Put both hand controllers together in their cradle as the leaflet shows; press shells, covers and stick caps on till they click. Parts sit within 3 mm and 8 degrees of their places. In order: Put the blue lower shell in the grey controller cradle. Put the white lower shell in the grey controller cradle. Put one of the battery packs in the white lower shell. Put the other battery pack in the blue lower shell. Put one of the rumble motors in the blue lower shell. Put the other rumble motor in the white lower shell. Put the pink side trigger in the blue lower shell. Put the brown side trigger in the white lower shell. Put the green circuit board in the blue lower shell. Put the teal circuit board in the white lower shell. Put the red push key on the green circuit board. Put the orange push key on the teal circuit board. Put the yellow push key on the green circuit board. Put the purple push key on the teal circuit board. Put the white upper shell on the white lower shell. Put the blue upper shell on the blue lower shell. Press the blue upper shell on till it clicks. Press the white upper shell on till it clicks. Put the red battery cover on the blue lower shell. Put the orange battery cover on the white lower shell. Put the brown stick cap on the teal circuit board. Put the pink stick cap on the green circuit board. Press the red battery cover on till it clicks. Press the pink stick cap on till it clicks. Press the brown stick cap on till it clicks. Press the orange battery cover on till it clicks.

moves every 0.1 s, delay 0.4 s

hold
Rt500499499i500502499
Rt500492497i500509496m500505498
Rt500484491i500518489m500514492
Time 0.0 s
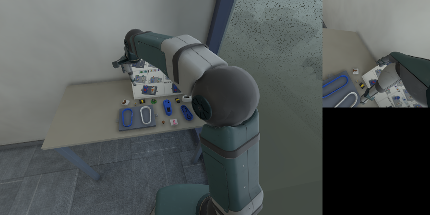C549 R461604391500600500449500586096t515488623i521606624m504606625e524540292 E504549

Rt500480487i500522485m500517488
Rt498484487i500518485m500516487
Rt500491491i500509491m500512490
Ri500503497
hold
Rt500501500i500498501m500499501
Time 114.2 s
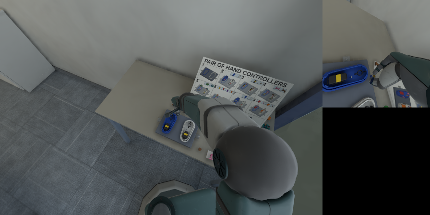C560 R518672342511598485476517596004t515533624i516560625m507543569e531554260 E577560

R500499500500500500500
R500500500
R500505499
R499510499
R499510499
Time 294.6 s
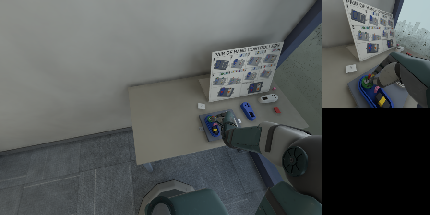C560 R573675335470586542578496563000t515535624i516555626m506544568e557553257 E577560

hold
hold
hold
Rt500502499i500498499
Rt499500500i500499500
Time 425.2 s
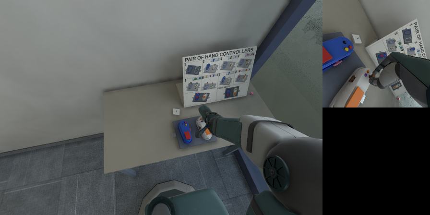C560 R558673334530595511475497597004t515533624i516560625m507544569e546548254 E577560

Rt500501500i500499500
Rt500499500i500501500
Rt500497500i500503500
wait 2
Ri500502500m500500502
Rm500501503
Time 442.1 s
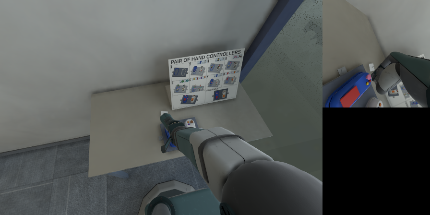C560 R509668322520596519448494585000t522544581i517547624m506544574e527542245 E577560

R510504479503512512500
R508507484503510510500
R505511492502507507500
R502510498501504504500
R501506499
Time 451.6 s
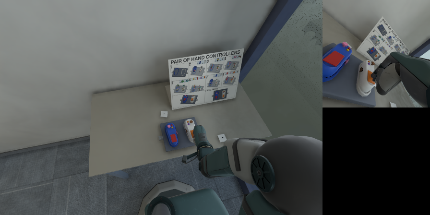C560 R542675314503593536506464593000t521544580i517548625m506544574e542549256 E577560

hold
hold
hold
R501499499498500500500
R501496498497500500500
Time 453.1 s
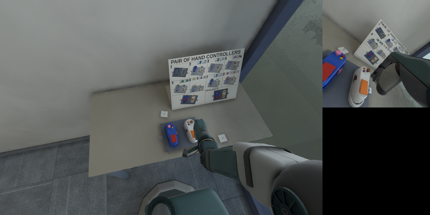C560 R541667317502595532506468594000t521544580i517547624m506544574e541542246 E577560

R500489500499500500500
R500476500496500500500
R500464501491500501500
R500457502485500501500
R500453497481500501500
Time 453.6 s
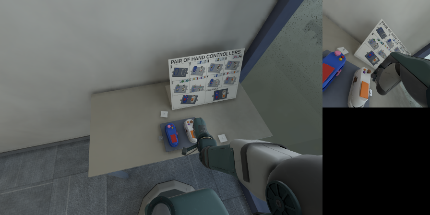C560 R541667318502595532505468595000t521544580i517547624m506544574e541543247 E577560

R500456488480500501500
R500474475481500501500
R499494466482501501500
R499504468485501501500
R500506476489500501500
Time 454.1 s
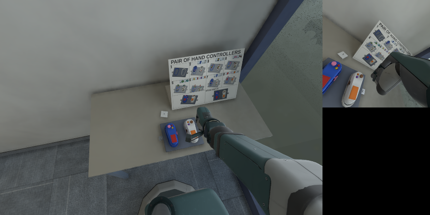C560 R541646317501600509505491599000t521544580i517547624m506544574e540532226 E577560

R500505487494500500500
hold
hold
hold
Rt500501502i499504501m500500501
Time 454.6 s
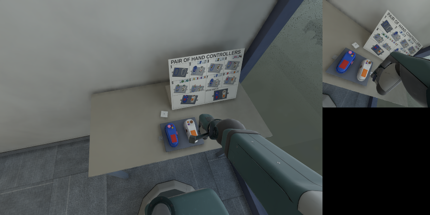C560 R541643302499599484506516598000t521544580i517547624m506544574e539529215 E577560

Rt499499516i498518504m499500512
Rt497482537i498538504m498509532
Rt495454540i502545502m498537546
Rt496450525i504540497m498559536
Rt498462505i505527495m500544516
Rm501528501
Rt500493498
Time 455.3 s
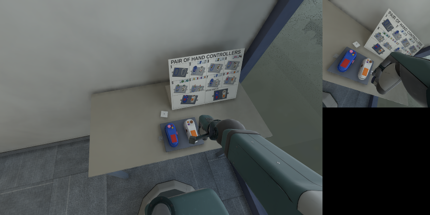C560 R541643301499598483506517598000t520542599i516563628m506544590e539529215 E577560

hold
Rm500502500
hold
hold
hold
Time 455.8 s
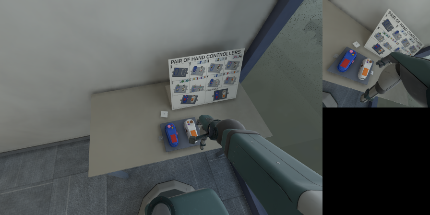C560 R541643301499598483506517598096t516489623i521602625m504604625e539529215 E577560

hold
hold
hold
hold
hold
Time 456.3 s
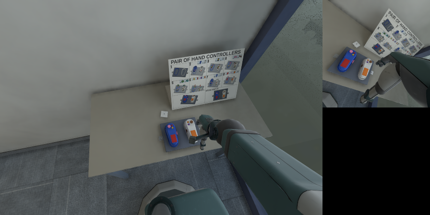C560 R541643301499598483506517598096t516488623i521602625m504606625e539529215 E577560

hold
hold
hold
hold
hold
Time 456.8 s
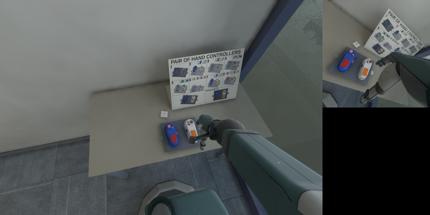C560 R541643301499598483506517598096t516488623i521602625m504606625e539529215 E577560

done
